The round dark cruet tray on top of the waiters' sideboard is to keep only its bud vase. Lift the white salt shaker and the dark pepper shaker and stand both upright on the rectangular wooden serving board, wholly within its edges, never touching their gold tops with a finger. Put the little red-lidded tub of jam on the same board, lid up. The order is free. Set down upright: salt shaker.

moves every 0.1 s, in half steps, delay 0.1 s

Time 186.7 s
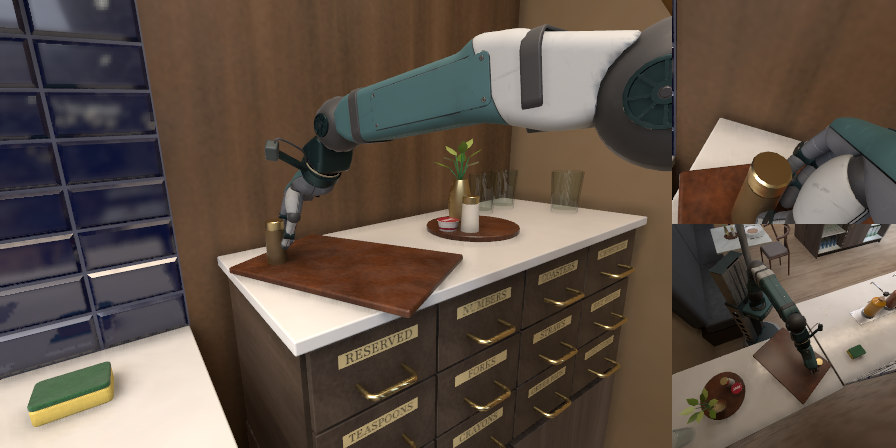C514 R475545403467594492477500597018t515528624i521566626m504557623e557498310

Rt501497500i499503500m500504500
Rt501496500i499505500m500506500
Rt500484500i500516499m500517502
Rt500483500i500513499m500518502
R500500500t500490499i500509499m500516501
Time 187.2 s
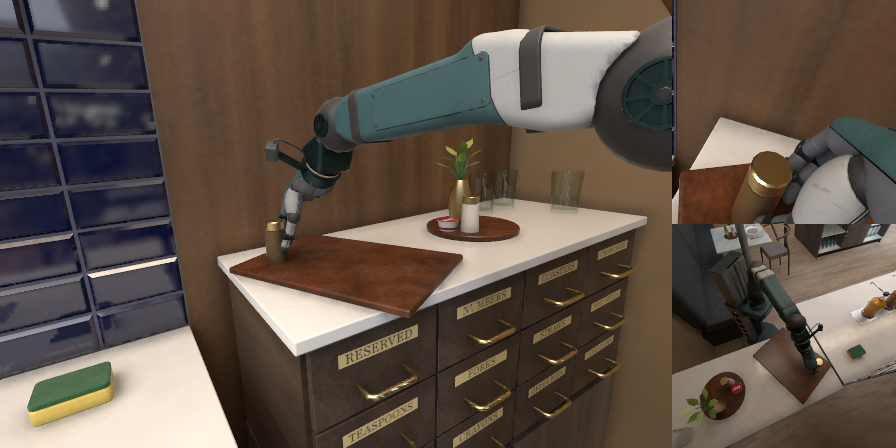C514 R475545403467594492477500597039t516519625i521577626m504568624e557498310

Ri500501499m500509500
Rt500501500i500499500
hold
hold
hold
R507480501t500496500i500505500m500505500
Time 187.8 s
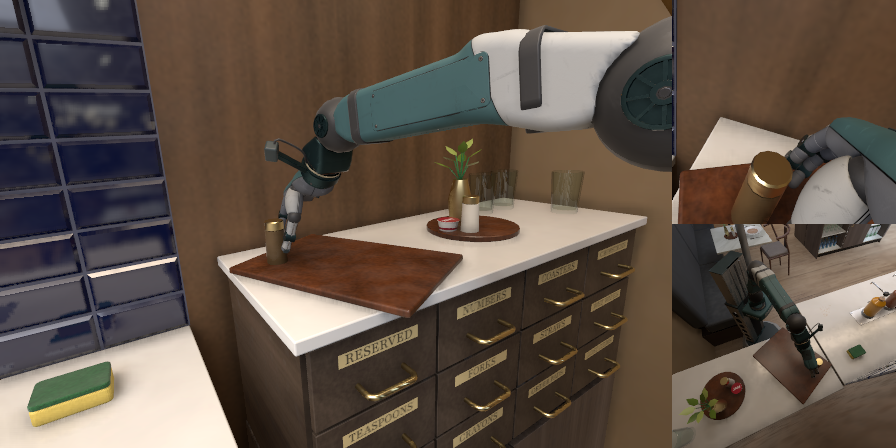C514 R475545403467594492477500597053t515512624i521581625m504580625e557498310

R516458502500502500500
R526436504500504500500
R536430508499508503500i500501500
R560440512500514504500
R586456516501520506500
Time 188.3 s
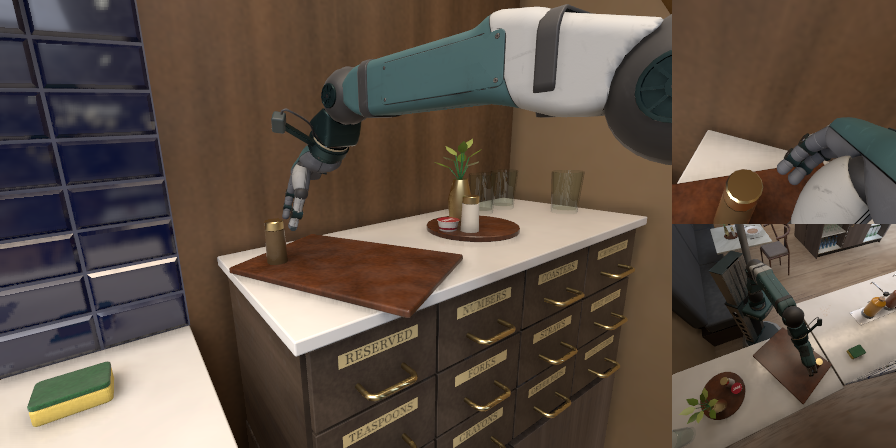C514 R482532405465594494481500598062t515509624i521585625m504585625e561496308

R605470518501524506500
R612480520500526509500
R614486519500530509500
R616490520500530511500
R616492520502530510500
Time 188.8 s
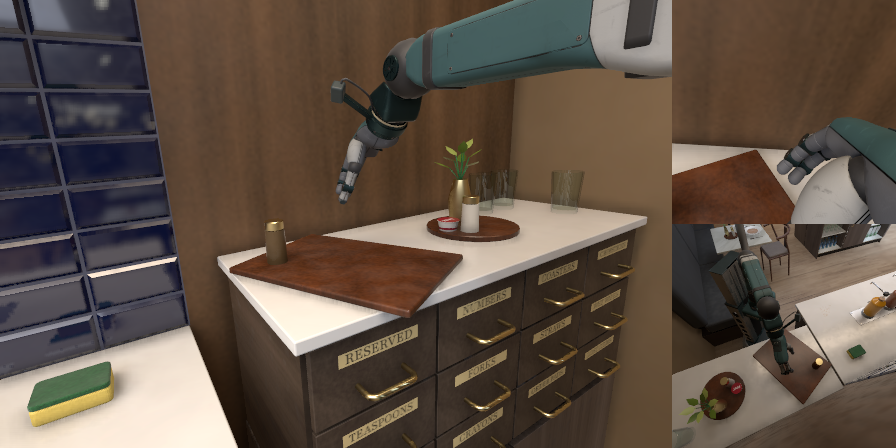C514 R508526410457590503505499600062t515508624i521585625m504585625e573490299

R617494522502530510500
R617496522502532510500
R617498522503532512500
R617498522505532511500
R617498522505532511500
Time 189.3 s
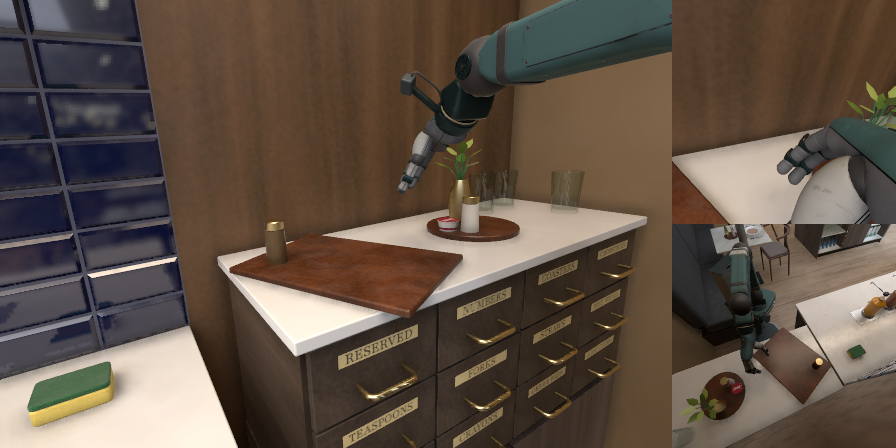C514 R537524415451585519533498594062t515508624i521585625m504585625e580488291

R618500523504532509500
R618502523504532509500
R615506522504530509500
R612508524503528507500
R601512525504524505500
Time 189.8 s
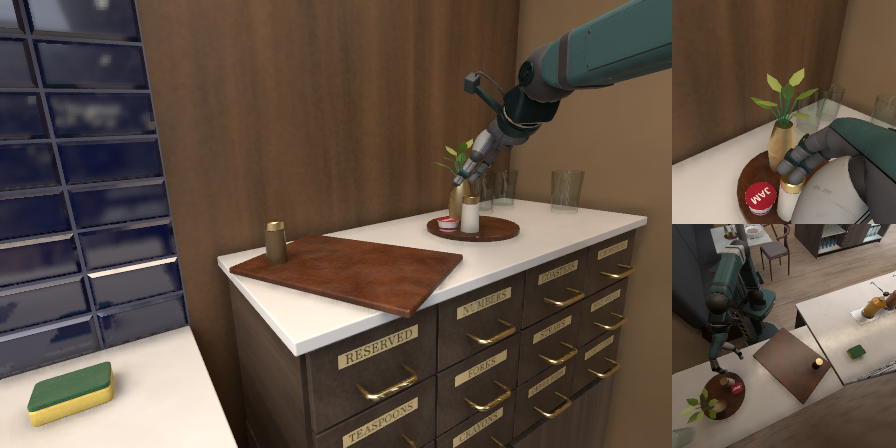C514 R566524422451579536558500581062t515508624i521585625m504585625e583488290

R585514523504520505500
R553518520503514503500
R528522518
R512516512500502500500
R504506505
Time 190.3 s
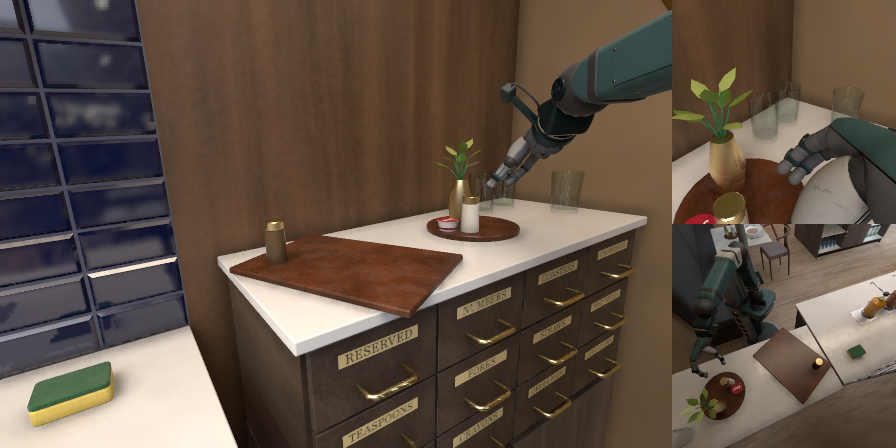C514 R581529427453577543568500574062t515508624i521585625m504585625e585488293

hold
hold
R491516509500498500500
R480532518500496500500
R469546525500494500500
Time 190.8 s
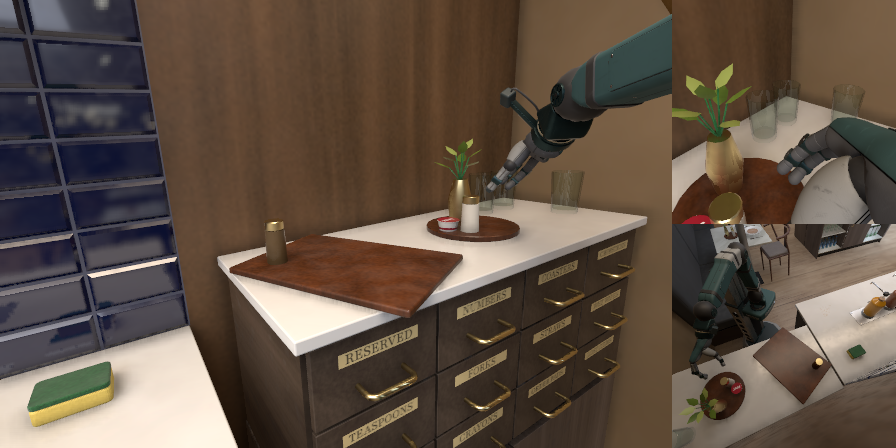C514 R580531429453577543567500574062t515508624i521585625m504585625e584489295

R466552526500494500500
R468550526500494500500
R470542522t500501500
R477532517501496502500t500506500i500497500m500498500
R485522511t500501500i501500500m500500501
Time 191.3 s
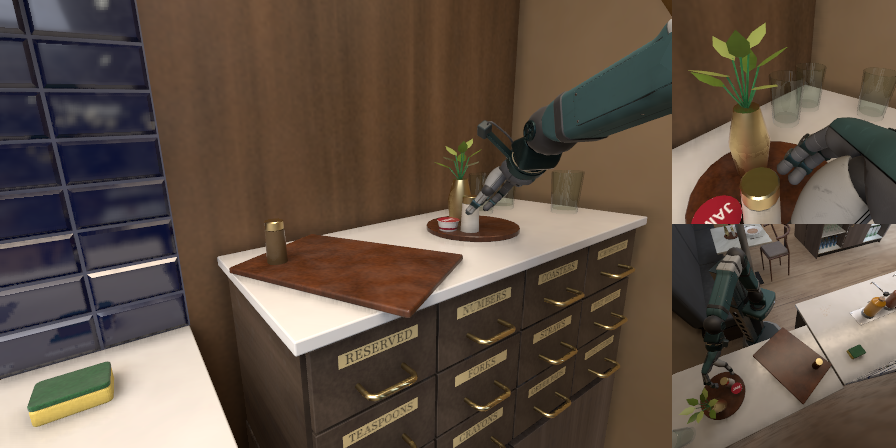C514 R572543435450577541564500577061t515509624i521585625m504585625e583491303

R492512506t500508500i500495500m500497500
Rt500499500i500499500m500499500
hold
Rt500504500i500495500m500494500
Rt500511500i500488500m500488500
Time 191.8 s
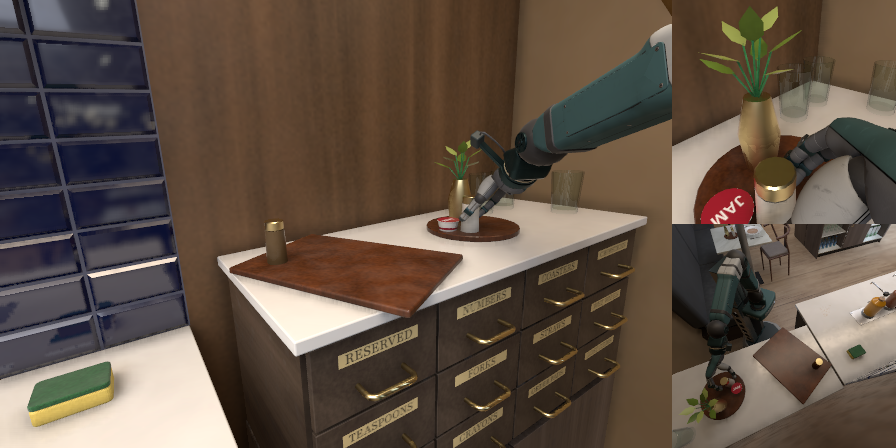C514 R570545436450576540563500578056t515512624i521582625m504583625e583491304

Ri500488500m500488500
Rt500511500i500488500m500488500
Rt500509500i500494500m500495500
Rt500498500i500497500m500498500
Rt500505498i500496498m500499499
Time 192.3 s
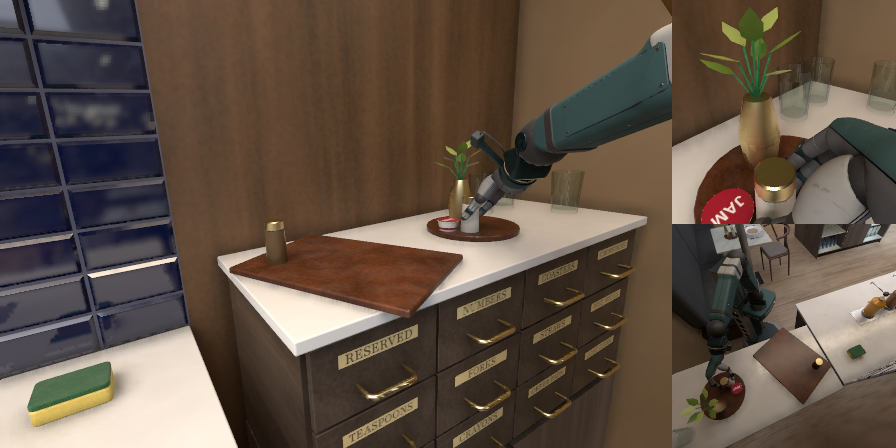C514 R570545436450576541563500578031t515523625i521569626m504570626e583491304

Rt501512496i500491497m500496498
Rt501519495i500489497m500495498
hold
Rt501518496i499489498m500494499
Ri499488497
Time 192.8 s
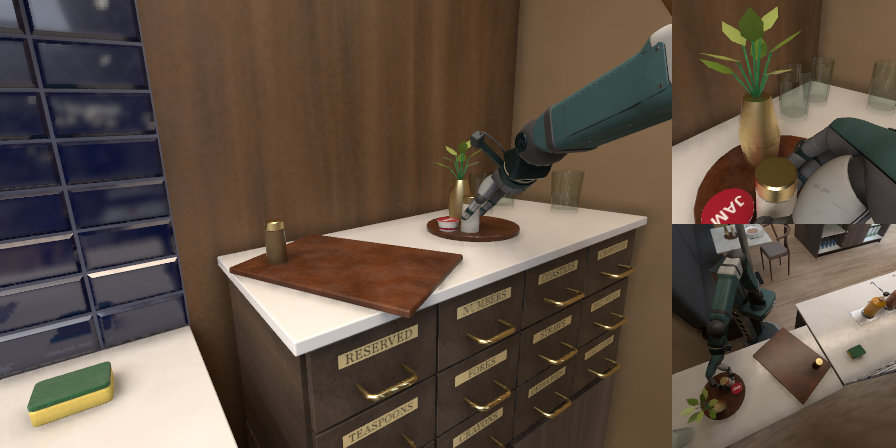C514 R570545436450576540563500578029t515524624i522568625m504569625e583491304

Rm500494498
R500496500
R500484500
R497468499
R486462498500496500500
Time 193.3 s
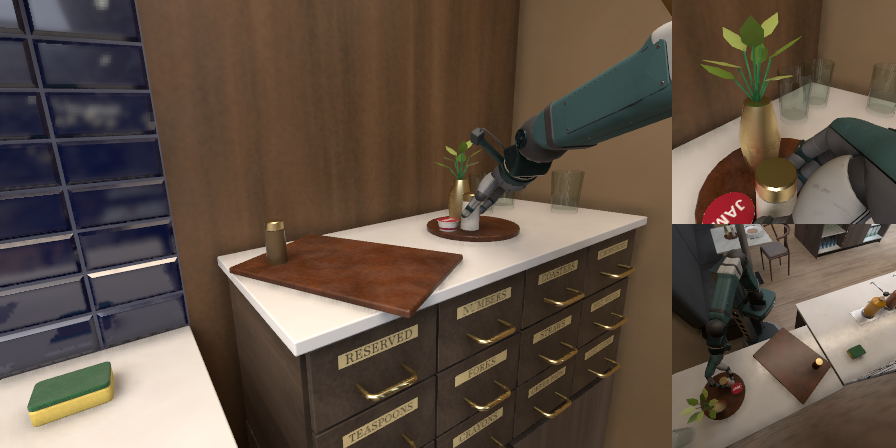C514 R570542436450576540563500578029t515524624i521567625m504569625e583491303

R469464494500494500500
R439476486500488500500
R412486480500484500500
R396496474500480500500
R395498471500480500500
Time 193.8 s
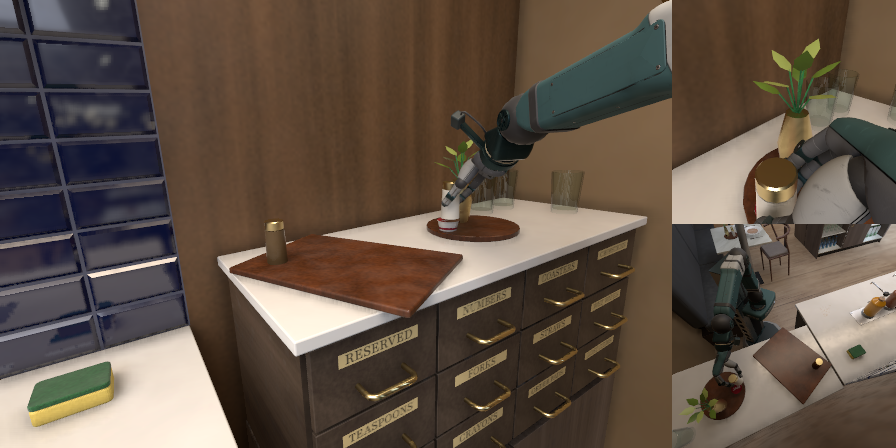C514 R553537432446577535554500584029t515524624i521567625m504569625e580490301

R397498466500480500500
R397500461500480500500
R398502458500480500500
R399500456500480500500
R399498451500480500500
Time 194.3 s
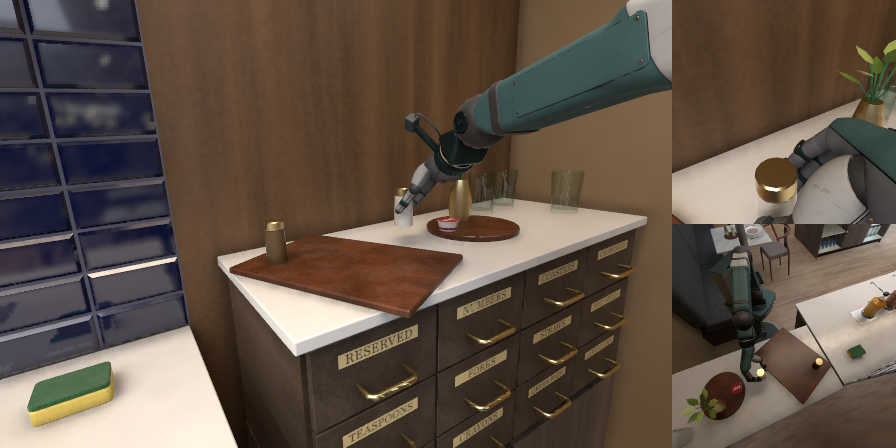C514 R527537422441577525538500592029t515524624i521567625m504569625e577489297

R401500446501480502500
R405500444499480503500
R411498444498480501500
R421500446500482500500
R435502453500486500500
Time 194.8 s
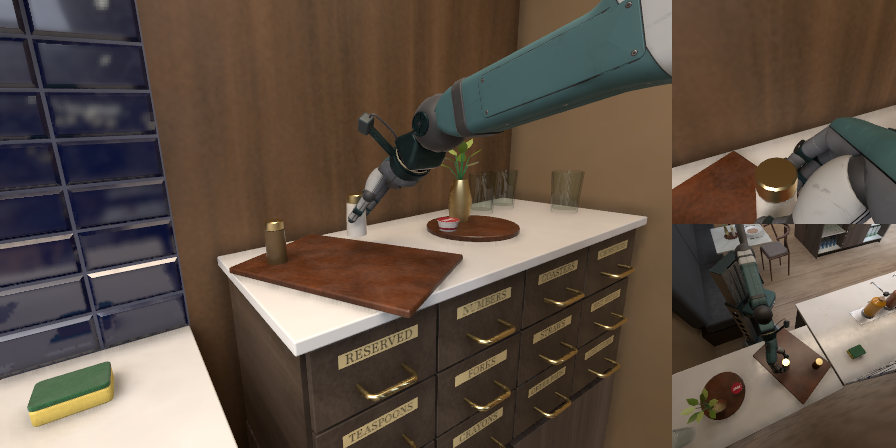C514 R505537408438577514522499598029t515524624i521567625m504569625e575489294

R454508466498490501500
R469514479498494501500
R484510490
R493504494
hold
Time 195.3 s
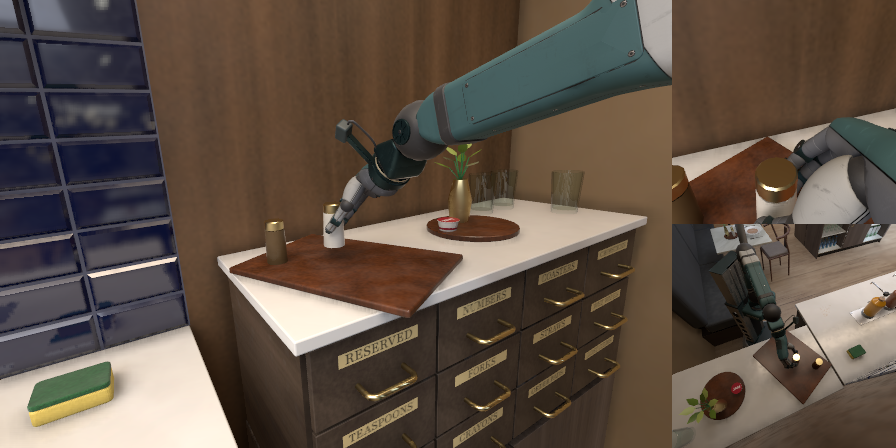C514 R498539402437577510517500599029t515524624i521567625m504569625e574489293

hold
R500510500
R500520500
R500524500
R500522500
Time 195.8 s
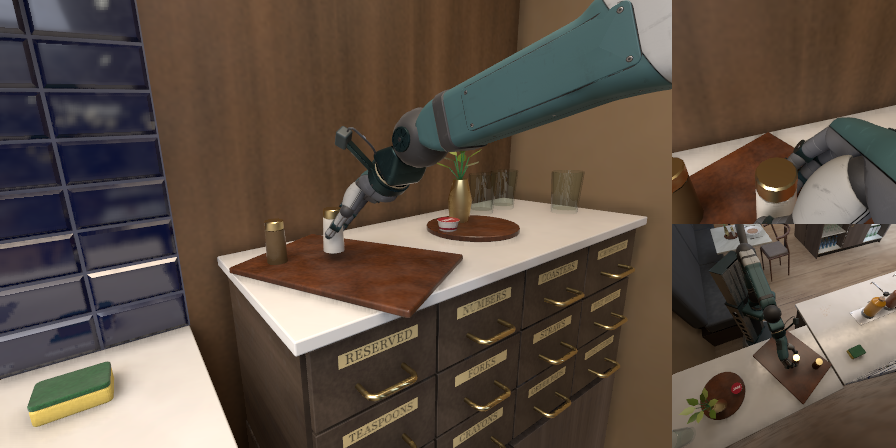C514 R497542402437577510517500599029t515524624i521567625m504569625e574489293

R502518499
R500512500
hold
hold
Rt503517495
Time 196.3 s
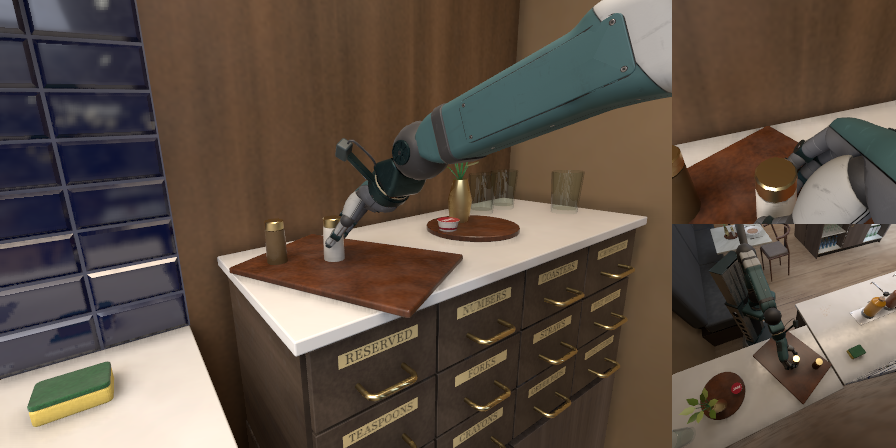C514 R497545402437577510517500599029t515524624i521567625m504569625e573489294

hold
Rt502513497i499491498m501496499
Rt500504499i500497499m500499499
Rt499499500i500501500m500501500
Rt499497500i500503500m500503500
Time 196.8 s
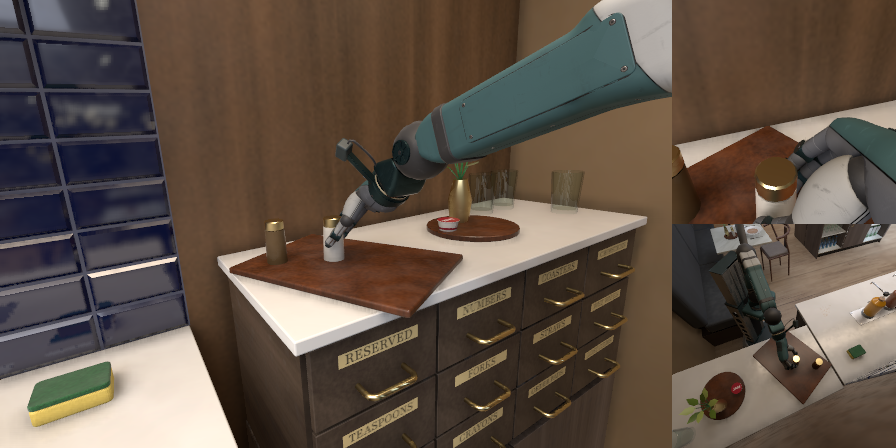C514 R497545402437577510517500599031t516523624i521568625m504569625e573489294

Rt499495500i500505500m500505500
Rt500489500i500514500m500512500
Rt500491500i500511500m500509500
Rt500494500i500507500
Rt500499500
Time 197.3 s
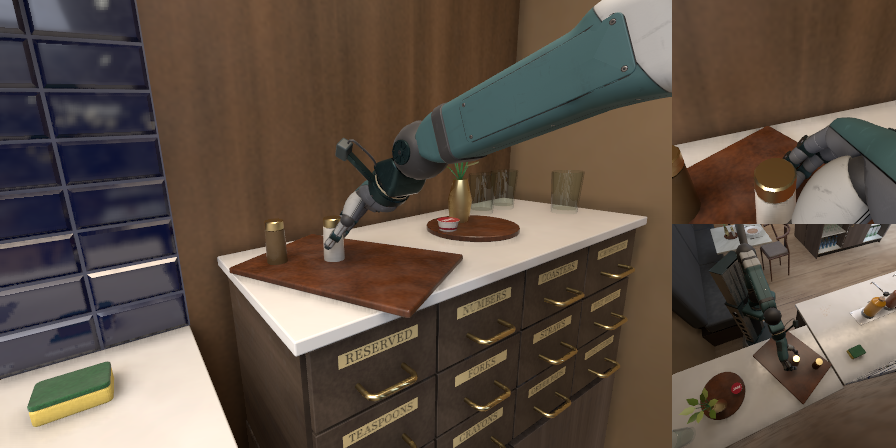C514 R497545402437577510517500599053t515513624i521581626m504580625e573489294

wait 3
R513486499t500496500i500504500m500505500
R526470495502504499500
R541454493502504499500t500496500i500504500
R549450496502504495500
R555462515502500486500
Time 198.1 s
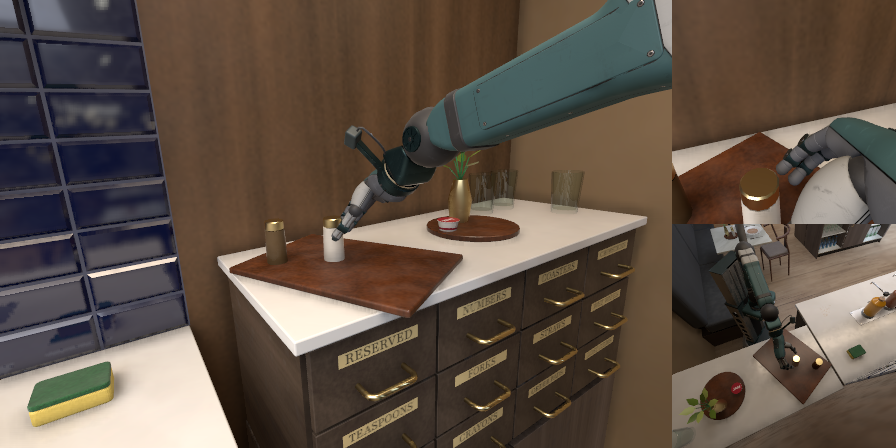C514 R504538401437577513519499598061t515509624i521585626m504585625e577488289

R559478533505496476500
R559490548505490472500
R557494553505488467500
R554496552505484467500
R552496551505484467500
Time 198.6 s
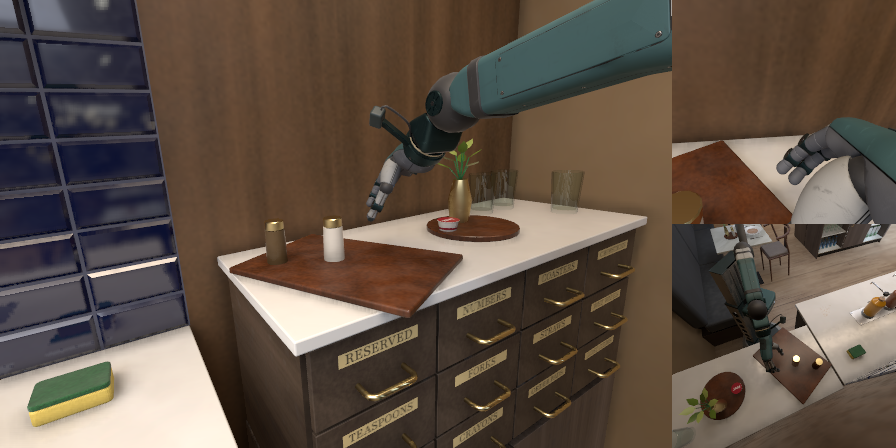C514 R519534411456589512511492599061t515509624i521585626m504585625e576489296

R551494549503482468500
R549494546503482468500t500499500i500501500m500501500
R548496544502482471500
R550494543502480471500t500498500i500502500m500502500
R550494543499480470500
